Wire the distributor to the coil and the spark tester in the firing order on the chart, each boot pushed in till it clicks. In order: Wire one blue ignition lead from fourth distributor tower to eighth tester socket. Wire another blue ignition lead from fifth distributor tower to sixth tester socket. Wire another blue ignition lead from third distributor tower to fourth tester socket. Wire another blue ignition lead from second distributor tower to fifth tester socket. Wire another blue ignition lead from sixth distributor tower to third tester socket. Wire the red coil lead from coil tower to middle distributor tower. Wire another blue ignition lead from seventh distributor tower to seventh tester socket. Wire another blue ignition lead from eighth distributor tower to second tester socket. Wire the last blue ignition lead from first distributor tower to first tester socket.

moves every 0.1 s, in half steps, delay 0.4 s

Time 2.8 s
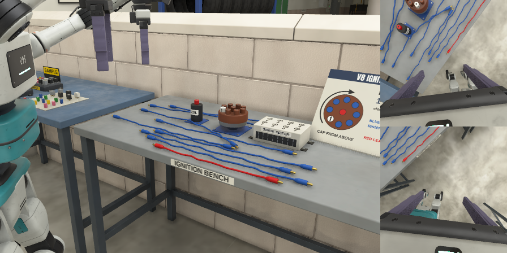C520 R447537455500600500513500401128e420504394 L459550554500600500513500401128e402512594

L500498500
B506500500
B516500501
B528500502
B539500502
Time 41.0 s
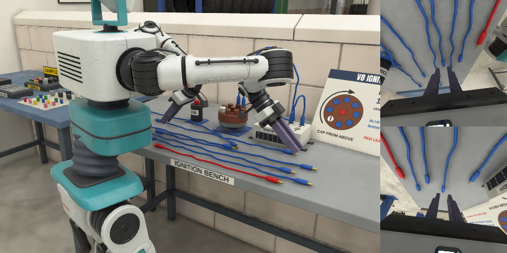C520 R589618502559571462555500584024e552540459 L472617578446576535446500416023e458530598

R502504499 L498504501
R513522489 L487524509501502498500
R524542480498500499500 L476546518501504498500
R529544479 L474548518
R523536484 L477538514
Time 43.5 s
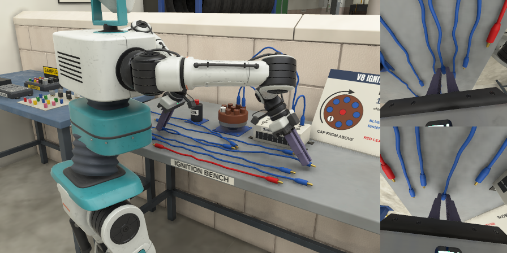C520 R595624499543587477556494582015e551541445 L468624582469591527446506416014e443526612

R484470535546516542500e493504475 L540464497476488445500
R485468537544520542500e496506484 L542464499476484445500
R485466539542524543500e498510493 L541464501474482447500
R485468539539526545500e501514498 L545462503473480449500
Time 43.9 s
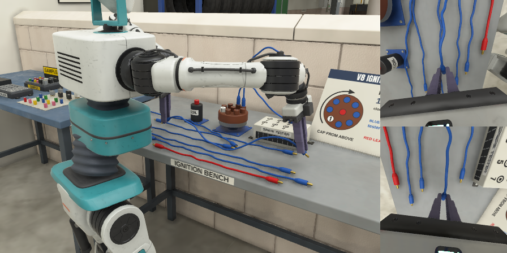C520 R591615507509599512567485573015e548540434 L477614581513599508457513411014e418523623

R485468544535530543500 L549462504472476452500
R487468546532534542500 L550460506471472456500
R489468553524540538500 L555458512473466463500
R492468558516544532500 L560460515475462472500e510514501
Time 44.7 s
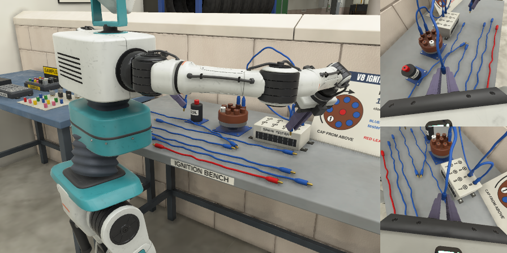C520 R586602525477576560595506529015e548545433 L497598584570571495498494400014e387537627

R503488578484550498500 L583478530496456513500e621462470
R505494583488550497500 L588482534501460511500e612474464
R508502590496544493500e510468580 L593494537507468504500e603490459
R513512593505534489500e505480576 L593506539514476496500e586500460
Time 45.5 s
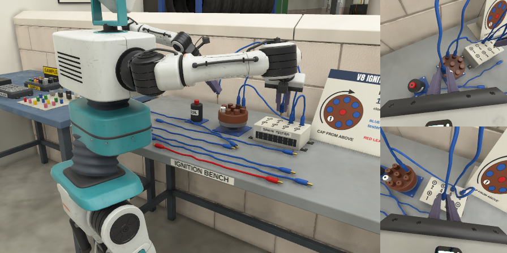C520 R588598563522582553591503458015e551533454 L536590599556576533557494418014e434527618

R505508510 L508508509510502495500
hold
L498500499500500500500
hold
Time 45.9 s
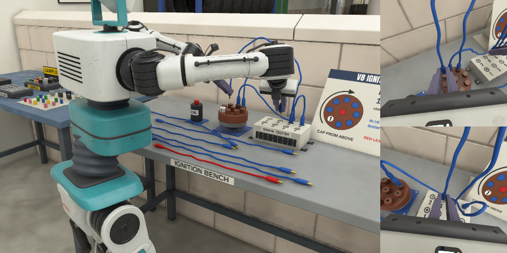C520 R590602570530572563590500457015e552537456 L543593603562565542557499418014e440531615

hold
hold
R501512498502500499500 L500516500502500499500
R499522496504500499500 L498530499503500497500
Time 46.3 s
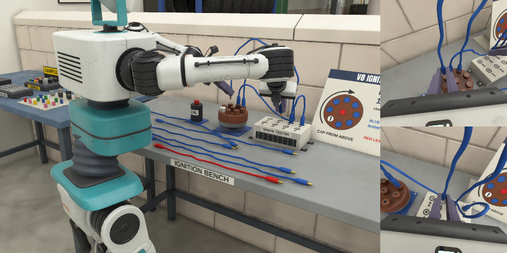C520 R590602570530571564590500457015e552538456 L543593603563564543557500418014e440532615

R499528498 L498532499503500497500e504516499
R500524500 L500526500e502512501
R500528500 L500528500e502514501
R500534500 L498534501e502516501
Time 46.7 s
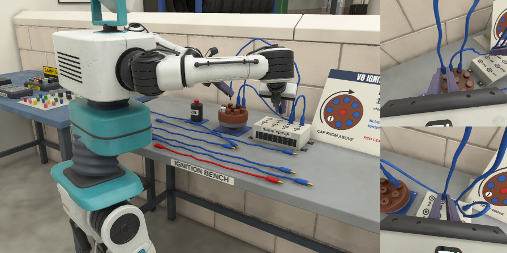C520 R590606570531570565590501457015e552539456 L543597603564563544557500418014e441534615

R499542498 L499542502e502520501
R499544498 L499546502e507520496
R501544498 L499546502496500505500
R501542498
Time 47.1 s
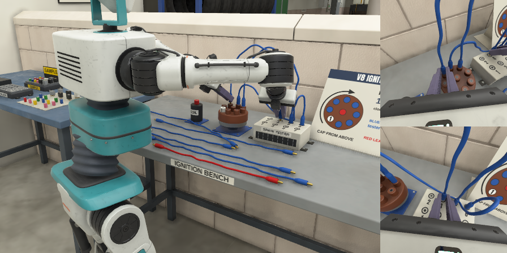C520 R591610570531569566590500457015e552542456 L543601603565561545556500417014e442537615

Re500500508
hold
hold
hold
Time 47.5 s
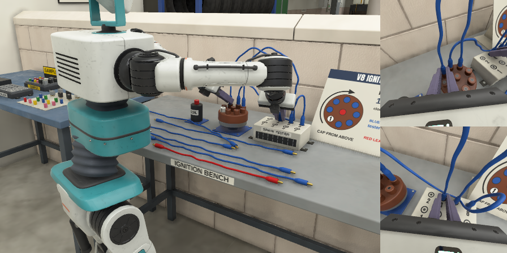C520 R590611570532567567590500457015e552543456 L543602603567559546557500418014e442539615

hold
R500518500498500501500 L498520499496500505500
R500504500500500500514 L500504500499500502514
R500500500499500502506 L500500500500500500506
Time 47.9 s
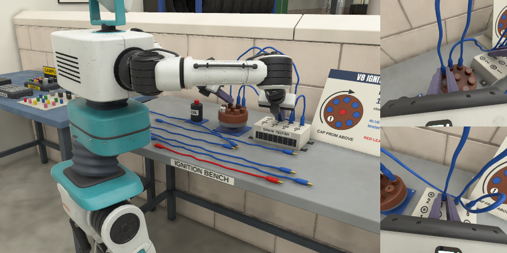C520 R590611570532567567590500457015e552543456 L543602603567559546557500418014e442538615

hold
R499500502500500500500
hold
hold
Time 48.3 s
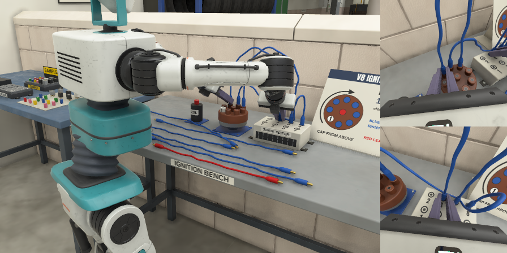C520 R591611570532567567590500457015e552543455 L543602603567558546557500418014e442538615

R499498498 L499498498
R496492491 L491492493
R492484483 L482486489
R487472473 L472476482
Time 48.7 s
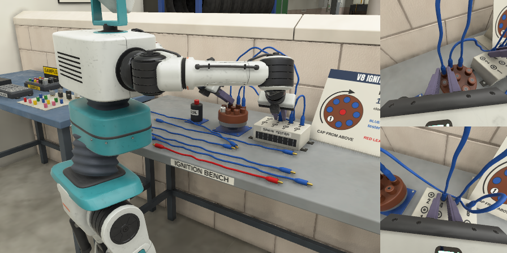C520 R590611570532567567590500457021e552543455 L543602603567559546557500418020e442538615

R485466466 L465470477499500502504
R485472471 L460470478498502508500e484468506
R488482478 L455474483496504515500e477460508
R482478468497498495500e493482467 L435478494493508525500e458456515
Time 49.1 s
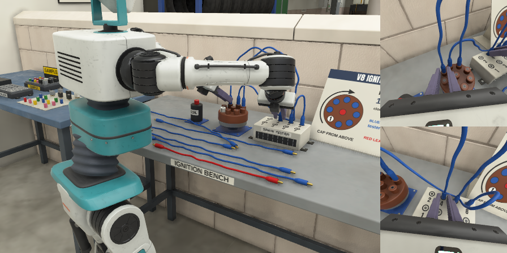C520 R589607567532567567590500457021e552541451 L540599600567559546557500418020e440537616

R473470451493496488500 L413478500490512535500
R464476444485492473500 L398482506491516539500
R461490447474490459500 L393488511490518543500
R459502455467488455500 L391496517488520542500
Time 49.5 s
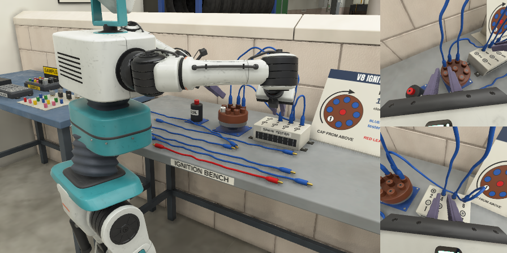C520 R586602560533567567590499457021e550538443 L529593597562567541553503416024e434529618

R457504463463490454500 L390498520488520542500
R454508470458492457500e510480551 L391502525490522543500e431488509
R450512477453494461500 L393506525492524543500
R447514483449496469500 L392510527492524541500
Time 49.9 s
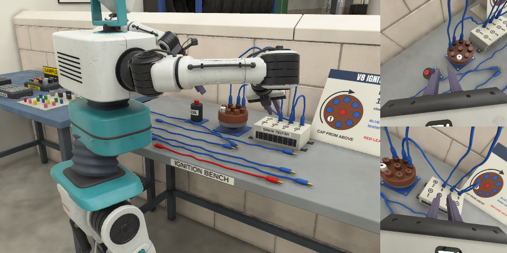C520 R576599547548567557588463469021e549536436 L503590600541587527537511408024e416522623

R441516487445496474500 L391512531492526541500
R440516493443496480500 L391514531494528542500
R437516496441496487500e478472641 L393516532495528540500
R435518502439494495500 L394518534497530541500
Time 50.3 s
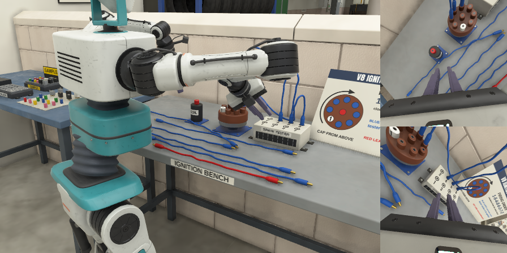C520 R566600543563567539576436488021e551532450 L482591604520597517519513403024e401521625

R434518504440492499500 L396522537499530541500
R436518507442492506500 L398526535501530540500e477510500
R437518509443490511500 L400530536504532538500e475510499
R440520512446486516500 L404534539505532539500e481514501
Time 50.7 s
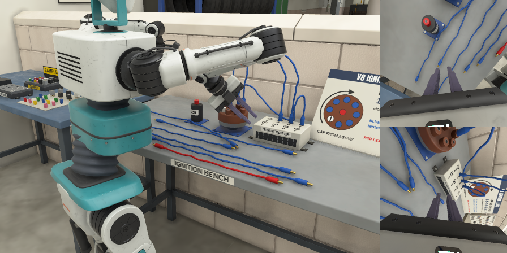C520 R553604542569571512568430521021e547526478 L459594611494599512494511401024e392525626

R442522513446482520500e450496573 L406538538505532539500e485518502
R449524512450480523500e453500563 L412544537508530536500
R457526513454478524500e462520552 L419550535511530534500
R469530508460480522500e476528535 L435550531510526530500
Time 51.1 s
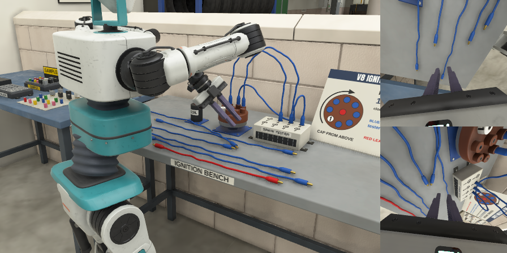C520 R539607544565575485569451553021e538527499 L437600619469593518468507406024e386528626

R480530503469482520500 L453550526508520523500
R492528498477486514500 L468542518506512514500
R501522496487490509500 L480532511504508507500
R503514497495494505500 L492518506
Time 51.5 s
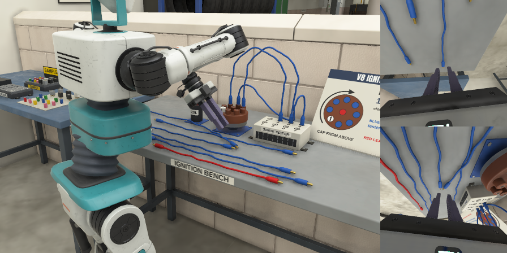C520 R529614546554577466564489576021e529530511 L419612627451580533445501416024e384532626

hold
L500500500500500500500
hold
hold
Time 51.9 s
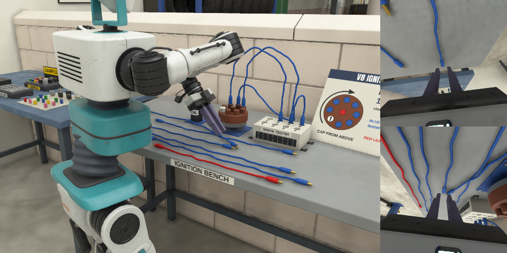C520 R529618545552577462559500581021e528534512 L415618630449577538441500419024e385536627

hold
R513524491500502500500 L490524512501500502500
R525548484498502499500 L479548521
R528550483 L477550521
R521538485 L480538517
R516526488 L484526512
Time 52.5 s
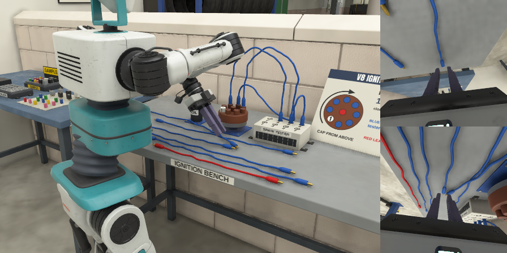C520 R531622544552577462560500580021e529535512 L413622631448576538441500420024e385536627

R510518493 L490518507
R505508497
hold
R500502500501500498479 L500502500500500500475
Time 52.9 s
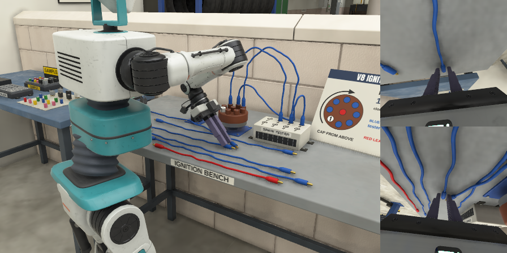C520 R535629541552576461560501580021e531540510 L410629634447576538441500419024e383540627

hold
hold
hold
hold
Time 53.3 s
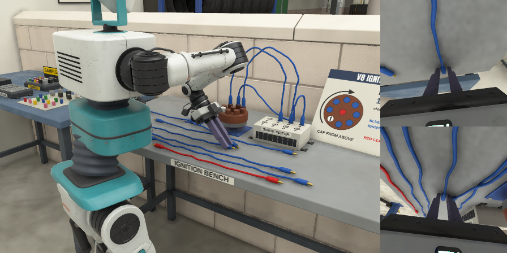C520 R535630541552576461560500580021e531541510 L409630635448576539441500420024e382540627

hold
hold
hold
R499496502507500510500 L504490499494500492500
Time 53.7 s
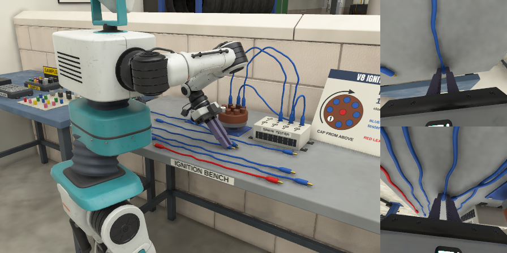C520 R535630541553576461559500580015e531541510 L409630635448576539441500420014e382540627

R498488506515500521500e532470459 L514478496487500482500
R498476508521502529500 L534462491481500474500
R499468512526502532500 L553450488477500471500
R503466518531504538500 L573444486476496468500
R507468519534506541500 L587442481475490470500
R507472519535510543500 L592444478477486473500
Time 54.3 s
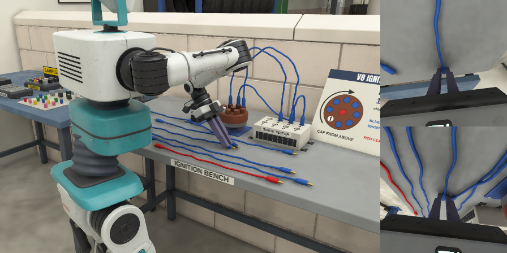C520 R535627542542585469560500580015e537536503 L413625634457585531441500420014e373539624

R509472519535514543500 L596446476479482473500
R511472520533516543500 L597450474481476472500
R513474520532518542500e516520421 L597454474485472473500
R515474519530522542500 L596458471486470475500e536476506
